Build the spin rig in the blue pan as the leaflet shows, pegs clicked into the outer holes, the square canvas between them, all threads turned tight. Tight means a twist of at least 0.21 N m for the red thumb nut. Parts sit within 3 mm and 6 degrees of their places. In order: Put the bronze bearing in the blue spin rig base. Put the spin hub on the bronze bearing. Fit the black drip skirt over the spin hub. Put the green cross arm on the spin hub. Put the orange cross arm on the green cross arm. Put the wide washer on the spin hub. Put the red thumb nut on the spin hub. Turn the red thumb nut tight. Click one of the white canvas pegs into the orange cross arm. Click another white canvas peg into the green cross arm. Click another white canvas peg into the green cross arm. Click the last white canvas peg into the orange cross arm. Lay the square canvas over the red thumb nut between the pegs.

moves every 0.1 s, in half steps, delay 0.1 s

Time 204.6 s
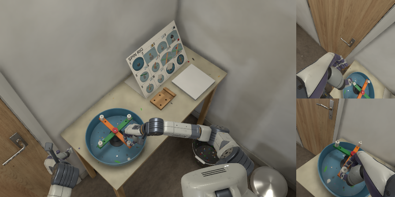C558 R474831392480595475416497555007t515531624i516560625m506545562r490542556l478542551e584811391 L416754351518564575590458514040t515481624i521426625m504425625r488425622l472423609e422726237

hold
hold
hold
R505514495503500507500
R508530493506500511500
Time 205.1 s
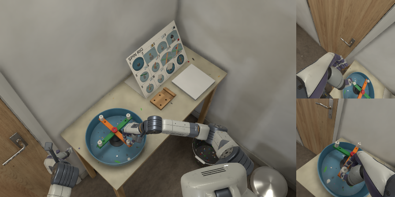C558 R474830393482595475416498555007t515531623i515560626m506545562r490542556l478542551e582810392 L416754351518564575590458514040t515481624i521426625m504425625r488425622l472423609e422726237

hold
R500504502500500500500
R498498508495500493500
R500492510496500491500t504527489i506471486r500501500
R500490508497500495500t501510498i502490497
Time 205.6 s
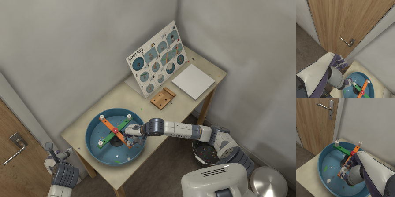C558 R475832392480595475416497555007t515531624i516560626m506545562r490542556l478542551e585812390 L416754351518564575590458514040t515481624i521426625m504425625r488425622l472423609e422726237

Rt500499500i500501500r500499500
Rt500497500i500503500r500499500
Rt500496500i499505500
R500498500t500494500i499507499m500499505r500500503l501498502
Rt500496500m500499504r500499503l500499503
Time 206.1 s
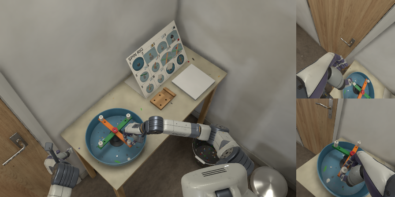C558 R475831393481595475416498555013t515527624i515565626m506545562r490541556l478542551e584811391 L416754351518564575590458514040t515481624i521426625m504425625r488425622l472423609e422726237

Rt500499500i500503500m500499508r500499507l501498506
Rm500500505l500499503
Rm500500503
R500496500m500500502r500500502l500500502
R500476500m500500502r500500502
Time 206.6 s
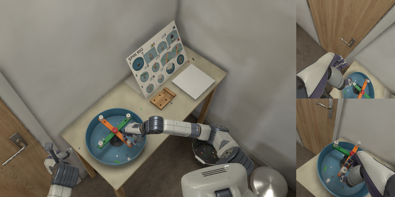C558 R475831393481595475416498555017t515525624i515569626m506544570r490540563l478540556e584811392 L416754351518564575590458514040t515481624i521426625m504425625r488425622l472423609e422726237

R500454500r500500502
R500444500m500500502l500500502
R500450500m500500502r500500501
R500468500m500500502
Rl501499501
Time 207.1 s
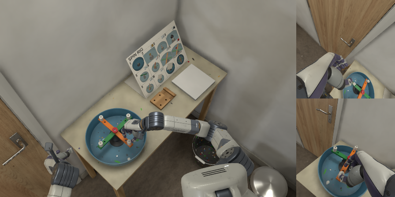C558 R475819393481595475416498555016t515525624i515569626m506543573r490540566l478540559e581808395 L416754351518564575590458514040t515481624i521426625m504425625r488425622l472423609e422726237

hold
R500500500
hold
Rt500496501i500505501m500500504r500500501
Rt500485503i500515502m499504521r500498512l500499504
Rt500472501i502525501m497525543r498512541l501501526
Rt500469498i503529498m497548545r496539553l497524546
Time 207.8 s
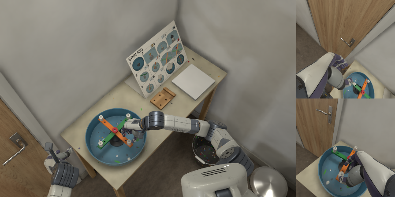C558 R475819393481595475416498555031t515516626i515579627m506544587r490538573l479538562e581808395 L416754351518564575590458514040t515481624i521426625m504425625r488425622l472423609e422726237

Rt500477496i506522496m499558529r497565541l492558540
Rr499549518l491560518
Ri503504499m501521501r501525502l496538499
Rr501513498l500517494
Rm500502500r500509498l501508496
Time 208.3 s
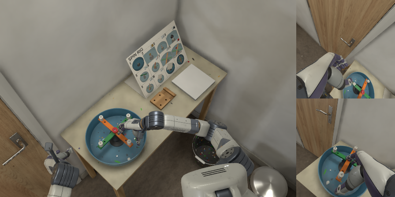C558 R475819393481595475416498555096t515488623i521603625m504605626r487598623l471598606e581808395 L416754351518564575590458514040t515481624i521426625m504425625r488425622l472423609e422726237

hold
hold
hold
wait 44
R505474503502500500500t500516502i500490501m500490500r500489500l500492504
R514448509504502501500i500488501m500488500r500488500l500491505
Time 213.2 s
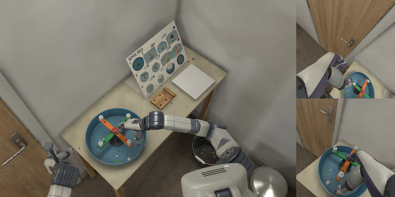C558 R475819393481595475416498555096t515488623i521605624m504606626r487607622l472604602e581808395 L416754351518564575590458514040t515481624i521426625m504425625r488425622l472423609e422726237

R532430521508504502500t500509501i500487500m500489499r500489500
R549428531509506504500t500505500i500496500m500496500l500494503
R565430540511506504500i500496500m500495500r500495500l500498501
R574438546511506504500t500505500m500499500r500496500l500497501
R580444549511508504500t501512500i500493500m500497500
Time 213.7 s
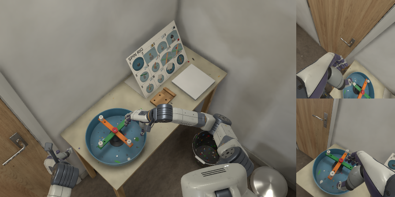C558 R484803400478596482419492558074t515503624i521592625m504593625r487593622l472593608e587801401 L416754351518564575590458514040t515481624i521426625m504425625r488425622l472423609e422726237

R579450551511508506500t500504500i500498500e590452511
R581456552513506505500t500497500i500501500m500498500e597448504
R585458555513506505500l501499500e602450493
R586462557511508504500m500499500
R586466557511508504500
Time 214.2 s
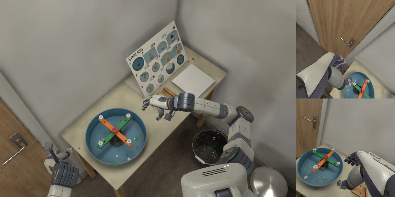C558 R506789414472596495423481561069t515506625i521589625m504590625r487590622l472591608e611789402 L416754351518564575590458514040t515481624i521426625m504425625r488425622l472423609e422726237

R586468557513506505500l500499501e586468461
R586470557513506505500e563502452
R586472559513508505500
R587476561513508505500l500501500
R589478564513508505500
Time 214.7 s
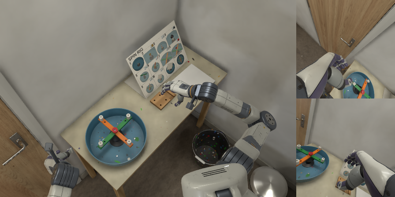C558 R528781429467594508428470563070t515504624i521589625m504590625r487590622l473590609e630785392 L417754351518564575590458514040t515481624i521426625m504425625r488425622l472423609e422726237

R587480561511508504500
R587482561511508504500
R587484561511508504500
R587486563513508505500
R587490563513508505500
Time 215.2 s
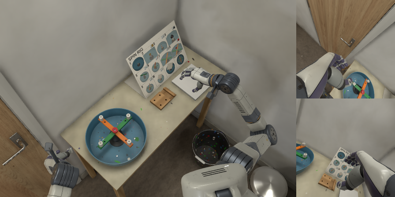C558 R551775446463591520434460564070t515504624i521589625m504590625r487590622l473590609e633795382 L416754351518564575590458514040t515481624i521426625m504425625r488425622l472423609e422726237

R585492563513508505500
R585494563513508505500
R586496565513508505500
R584500567511508504500
R584506567511508504500
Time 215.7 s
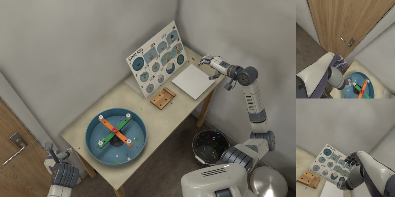C558 R574773463461586533441449562070t515504624i521589625m504590625r487590622l473590609e632799378 L416754351518564575590458514040t515481624i521426625m504425625r488425622l472423609e422726237

R582510568513508505500
R577518569513508505500
R575526571513508505500
R558540563511508504500
R541550556509506504500
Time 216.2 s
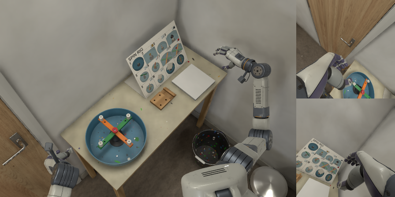C558 R595776482459580545447439560070t515504624i521589625m504590625r487590622l473590609e630799381 L416754351518564575590458514040t515481624i521426625m504425625r488425622l472423609e422726237

R520552539
R507544526
R499528512
hold
R498500500
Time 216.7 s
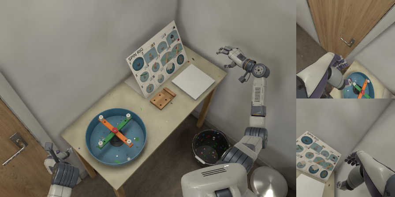C558 R600787492459577549450436558070t515504624i521589625m504590625r487590622l473590609e626800383 L416754351518564575590458514040t515481624i521426625m504425625r488425622l472423609e422726237

hold
hold
R500504500 L500504500
R500512500e507510495 L500512500e500512500
R500522500e507520497 L500522500e500522500
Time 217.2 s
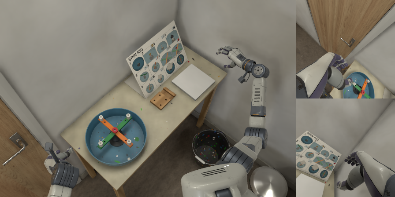C558 R600788492459577549450436558070t515504624i521589625m504590625r487590622l473590609e626800383 L417754351518564575590458514040t515481624i521426625m504425625r488425622l472423609e422726237

R500530500e502532498 L500530500e500532500
R500536500e500538500 L500536500e500538500
R500546500e500544498 L500546500e500544500
R500552500e498548498 L500552500e498548500
R500554500e496548497 L500554500e498548500
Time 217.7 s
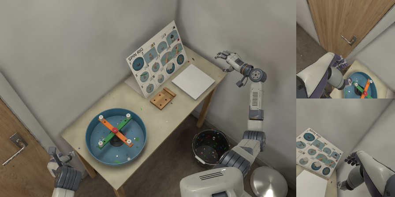C558 R600798492459577549450436558070t515504624i521589625m504590625r487590622l473590609e627809382 L417764351518564575590458514040t515481624i521426625m504425625r488425622l472423609e422734237

R500548500e498546498 L500548500e500544500
R500544500e500544498 L500544500e500542500
R500544500e500544500 L500544500e500544500
R500544500e500544500 L500546500e500546500
R500540500e500542500 L500540500e500542500
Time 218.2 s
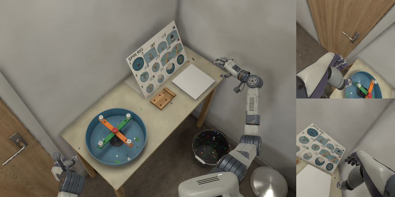C558 R600811492459577549450436558070t515504624i521589625m504590625r487590622l473590609e626821382 L417777351518564575590458514040t515481624i521426625m504425625r488425622l472423609e422747237

R500542500e500544500 L500542500e500542500
R500544500e500546500 L500544500e500544500
R500548500e500546498 L500546500e500546500
R500544500e500544500 L500544500e500544500
R500544500e500544500 L500544500e500544500
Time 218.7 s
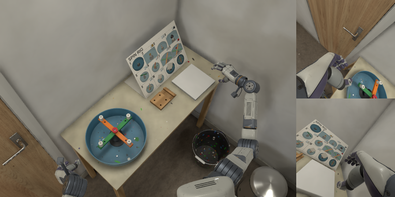C558 R600822492459577549450436558070t515504624i521589625m504590625r487590622l473590609e626833382 L417788351518564575590458514040t515481624i521426625m504425625r488425622l472423609e422758237

R500544500e500546500 L500546500e500546500
R500546500e500546500 L500546500e500546500
R500544500e500544500 L500544500e500544500
R500542500e500542500 L500542500e500544500
R500542500e500542500 L500542500e500542500
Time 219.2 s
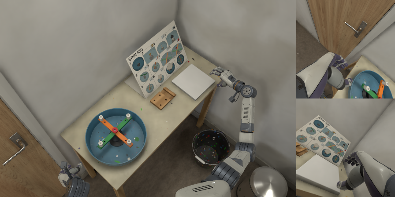C558 R600834492459577549450436558070t515504624i521589625m504590625r487590622l473590609e626844382 L417800351518564575590458514040t515481624i521426625m504425625r488425622l472423609e422770237

R500542500e500542500 L498542500e500542500
R500542500e500542500 L500540500e500542500
R500542500e500542500 L500542500e500542500
R500542500e500542500 L500542500e500542500
R500542500e500542500 L500542500e500542500
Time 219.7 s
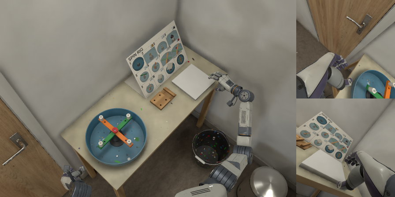C558 R600845492459577549450436558070t515504624i521589625m504590625r487590622l473590609e626855382 L416811351518564575590458514040t515481624i521426625m504425625r488425622l472423609e422781237

R500540500e500542500 L500542500e500542500
R500542500e500542500 L500542500e500542500
R500538500e502540500 L500538500e500540500
R500530500e504538503 L500530500e502538500
R500520500e504528503 L500522500e502528502
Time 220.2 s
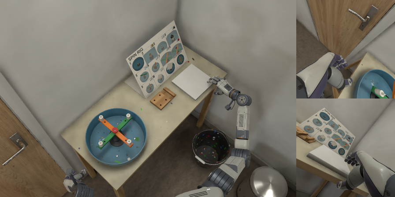C558 R600856492459577549450436558070t515504624i521589625m504590625r487590622l473590609e626866382 L416822351518564575590458514040t515481624i521426625m504425625r488425622l472423609e422792237

R500512500 L500512500e500516500
R500504500
hold
hold
hold
hold
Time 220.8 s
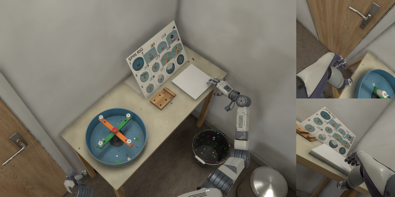C558 R600858492459577549450436558070t515504624i521589625m504590625r487590622l473590609e627870383 L416824351518564575590458514040t515481624i521426625m504425625r488425622l472423609e422796237

R497512505500496500500
R494524511500490500500
R491528512500488500500
R492526511
R494524507500496500500
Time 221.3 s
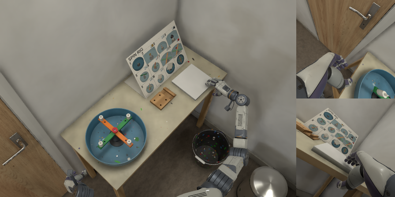C558 R599862494456577546447436555070t515504624i521589625m504590625r487590622l473590609e625869385 L416824351518564575590458514040t515481624i521426625m504425625r488425622l472423609e422796237

R497520504502498502500
R502518500510500510500
R505520495519502518500i500499500
R512522492524502523500m500498500
R517520489525500526500i500497500
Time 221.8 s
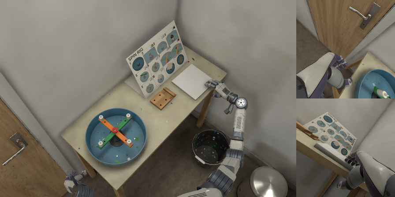C558 R598866494449568553453426548072t515504624i521592625m504592625r487590622l473590609e621874384 L416824351518564575590458514040t515481624i521426625m504425625r488425622l472423609e422796237

R517518487525500526500m499497500
R517516487524500523500i500496500m499496500
R519518488524500523500
R519516488525500526500i500496501m500495500
R517516487525500526500i500496501
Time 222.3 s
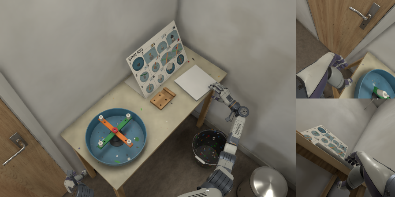C558 R602868491436540566472408529072t515504624i521591625m503591625r487590622l473590609e610881382 L416824351518564575590458514040t515481624i521426625m504425625r488425622l472423609e422796237

R517516487523500525500i500495501
R517514487523500525500
R514510491522500523500m500495499
R509498494520500521500i499496500
R505482497517500518500t500505500i499500500m500498500r500494500l500495500
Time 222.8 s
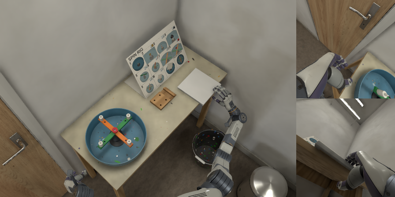C558 R606869488431510571493401508070t515504624i521589626m504589625r487590622l473590609e604882386 L416824351518564575590458514040t515481624i521426625m504425625r488425622l472423609e422796237

R503472496517500516500t500512500i500503499m500501500r500488500l500488500
R500470498516498513500m500503501r500488500l500490500
R500478498510500510500t500511500i501503500r500489500
R500488500507500508500t500501500i500496500m500497500r500502500l499505499
R500496500t501512498i500488500m500492499r500504500
